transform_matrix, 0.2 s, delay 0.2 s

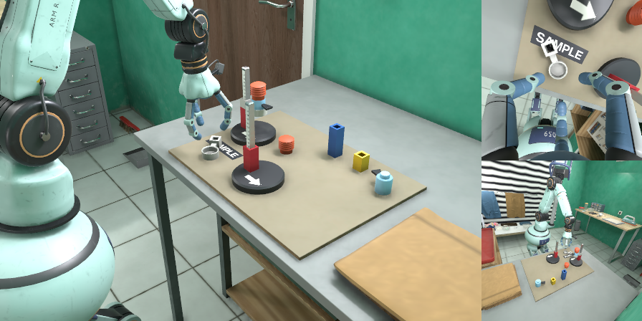R 385 7 99, 8 -6 -99, -30 -95 3, 62, tips 0 -39 146, 34 19 147, -34 19 147. Base. Camera -312 -800 639, 61 61 -52, 69 -72 -3
matrix: 0.950 -0.302 0.081 0.385 -0.298 -0.953 -0.059 0.007 0.095 0.032 -0.995 0.099; gripper: 0.062; thumb: 0.000 -0.039 0.146; index: 0.034 0.019 0.147; middle: -0.034 0.019 0.147
base: 0.000 0.000 0.000

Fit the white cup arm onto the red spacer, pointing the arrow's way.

matrix: 0.945 -0.313 0.093 0.386 -0.315 -0.949 0.003 0.012 0.088 -0.032 -0.996 0.083; index: 0.034 0.020 0.147; middle: -0.034 0.020 0.147
